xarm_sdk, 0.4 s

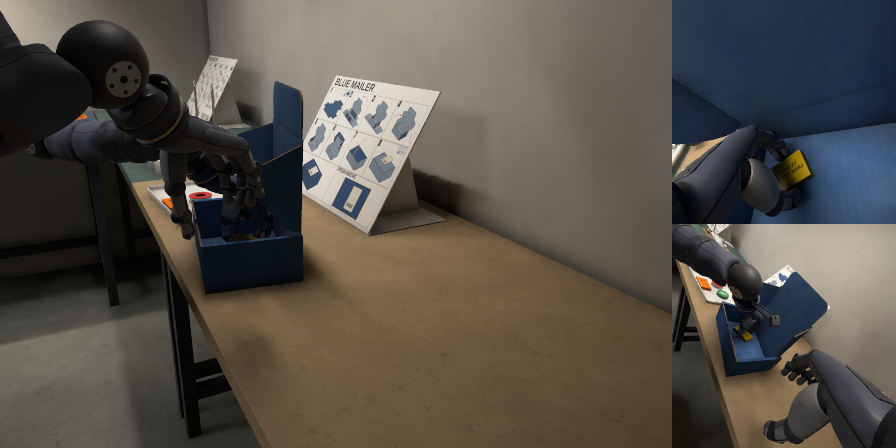R 416 -250 967, 13 12 -98, 73 66 17, 67, tips 15 6 125, 21 88 125, 4 88 125, -13 88 121, -28 90 109. L 505 14 819, 0 1 -100, -89 -46 0, 48, tips 15 -15 125, 24 -78 125, 6 -79 126, -10 -40 64, -22 -40 58. Base. Camera 343 -860 1170, 33 88 -34, 94 -35 1
right.set_servo_cartesian([415.6, -250.3, 967.5, 170.0, -0.1, 131.8])
right.set_gripper_position(597)
right.move_thumb(15.0, 5.7, 124.5)
right.move_index(21.2, 87.8, 125.0)
right.move_middle(3.9, 88.4, 125.5)
right.move_ring(-12.9, 88.2, 121.5)
right.move_little(-27.8, 90.4, 108.8)
left.set_servo_cartesian([505.2, 14.2, 819.1, -180.0, 0.4, -62.9])
left.set_gripper_position(422)
left.move_thumb(15.1, -15.4, 124.6)
left.move_index(24.1, -77.5, 125.4)
left.move_middle(6.5, -78.7, 125.7)
left.move_ring(-10.1, -40.4, 64.4)
left.move_little(-21.9, -39.9, 57.8)
base.move(0.0, 0.0, 0.0)

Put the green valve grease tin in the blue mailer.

right.set_servo_cartesian([415.4, -250.4, 967.6, 170.0, 0.0, 131.8])
right.set_gripper_position(599)
right.move_index(21.2, 87.9, 124.9)
right.move_middle(4.1, 88.4, 125.4)
right.move_ring(-12.9, 88.4, 121.5)
left.set_servo_cartesian([505.4, 14.1, 834.0, -180.0, 0.4, -62.9])
left.set_gripper_position(501)
left.move_thumb(15.1, -7.5, 124.6)
left.move_index(24.1, -85.5, 125.4)
left.move_middle(6.5, -85.9, 125.7)
left.move_ring(-10.1, -40.5, 65.4)
left.move_little(-21.3, -38.8, 59.5)
